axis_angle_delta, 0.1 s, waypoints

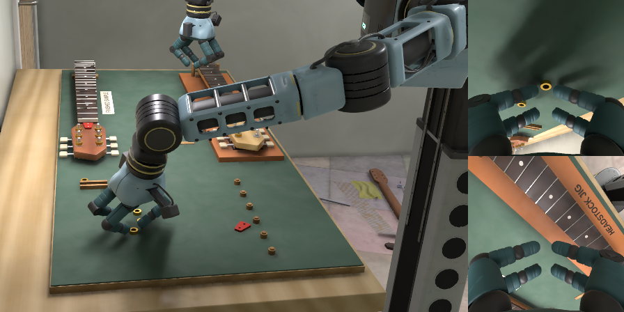R 474 -264 102, 0 0 -100, -78 63 0, 13, tips 19 -15 109, 19 15 109, -19 14 109, -19 -14 109. L 620 374 19, 22 -30 -93, 80 60 0, 17, tips 19 16 109, 19 -17 110, -19 -16 109, -19 16 109. Base. Camera 580 1346 574, -12 -91 -40, -99 10 7

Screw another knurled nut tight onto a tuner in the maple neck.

right position: -0.1 -0.1 0.0; rotation: -0.46 -0.89 -0.05 0.3; gripper: 1.4; thumb: 0.0 0.0 0.0; index: 0.0 0.0 0.0; middle: 0.0 0.0 0.0; ring: 0.0 0.0 0.0
left position: 0.0 0.0 -0.3; gripper: 1.0; thumb: 0.0 -0.5 0.0; index: 0.0 0.5 0.0; middle: 0.0 0.5 0.0; ring: 0.0 -0.5 0.0
base: 0.0 0.0 0.0
